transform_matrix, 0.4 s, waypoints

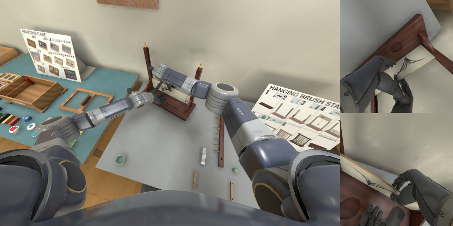R 667 -13 108, -2 0 -100, 82 -57 -2, 17, tips 15 30 125, 24 63 125, 6 62 126, -10 41 62, -22 39 57. L 628 53 135, 82 -57 1, -1 0 100, 96, tips 16 12 123, 21 -106 124, 4 -106 125, -13 -107 122, -28 -104 102. Base. Head 0 57. Camera 104 1 675, 54 0 -84, 0 -100 0
right matrix: 0.568 0.823 -0.020 0.667 0.823 -0.568 -0.002 -0.013 -0.013 -0.016 -1.000 0.108; gripper: 0.017; thumb: 0.015 0.030 0.125; index: 0.024 0.063 0.125; middle: 0.006 0.062 0.126; ring: -0.010 0.041 0.062; little: -0.022 0.039 0.057
left matrix: 0.567 -0.007 0.823 0.628 0.823 0.001 -0.568 0.053 0.003 1.000 0.007 0.135; gripper: 0.096; thumb: 0.016 0.012 0.123; index: 0.021 -0.106 0.124; middle: 0.004 -0.106 0.125; ring: -0.013 -0.107 0.122; little: -0.028 -0.104 0.102
base: 0.000 0.000 0.000
head: -0.001 1.001

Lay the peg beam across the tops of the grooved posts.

right matrix: 0.568 0.823 -0.019 0.658 0.823 -0.568 -0.001 -0.009 -0.012 -0.015 -1.000 0.134; gripper: 0.028; thumb: 0.015 0.025 0.125; index: 0.024 0.068 0.126; middle: 0.006 0.068 0.126; ring: -0.010 0.041 0.065; little: -0.022 0.039 0.059
left matrix: 0.425 0.098 0.900 0.596 0.894 0.114 -0.434 0.055 -0.145 0.989 -0.039 0.135; thumb: 0.016 0.012 0.124; index: 0.021 -0.106 0.125; little: -0.028 -0.105 0.102
head: 0.000 0.998
